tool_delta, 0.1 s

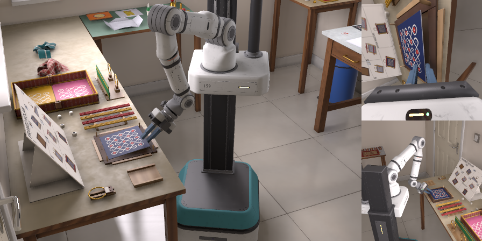R -164 1003 1527, -71 65 -28, 60 76 24, 20. Base. Camera 1037, -1 52 86, 100 2 0

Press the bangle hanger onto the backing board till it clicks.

R500504495 B500500500
